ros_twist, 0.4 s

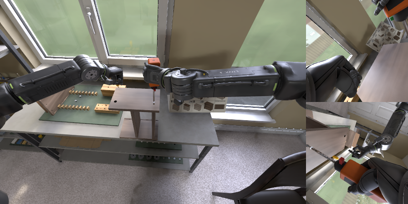R 578 34 1203, 94 -2 -34, 0 100 -5, 28, tips 12 16 106, 20 66 109, 4 48 100, -10 47 98, -28 70 93. L 620 198 1107, 18 -9 -98, -89 42 -20, 0, tips 18 -37 68, 15 -39 104, 5 -37 62, -8 -34 56, -19 -32 51. Base. Head 4 47. Camera 132 7 1510, 68 5 -73, 7 -100 0

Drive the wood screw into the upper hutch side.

right_twist: {linear: {x: -0.001, y: 0.001, z: -0.005}, angular: {x: 0.00, y: 0.00, z: 0.00}}
right_gripper: {position: 0.013}
right_thumb: {thumb_x: 0.000, thumb_y: 0.000, thumb_z: 0.000}
right_index: {index_x: 0.000, index_y: 0.005, index_z: 0.001}
right_middle: {middle_x: 0.000, middle_y: 0.000, middle_z: 0.000}
right_ring: {ring_x: 0.000, ring_y: 0.000, ring_z: 0.000}
right_little: {little_x: 0.000, little_y: 0.000, little_z: 0.000}
left_twist: {linear: {x: 0.000, y: 0.000, z: 0.000}, angular: {x: 0.00, y: 0.00, z: 0.00}}
left_gripper: {position: 0.000}
left_thumb: {thumb_x: 0.000, thumb_y: 0.000, thumb_z: 0.000}
left_index: {index_x: 0.000, index_y: 0.000, index_z: 0.000}
left_middle: {middle_x: 0.000, middle_y: 0.000, middle_z: 0.000}
left_ring: {ring_x: 0.000, ring_y: 0.000, ring_z: 0.000}
left_little: {little_x: 0.000, little_y: 0.000, little_z: 0.000}
cmd_vel: {linear: {x: 0.000, y: 0.000}, angular: {z: 0.000}}
head: {pan: 0.00, tilt: 0.00}
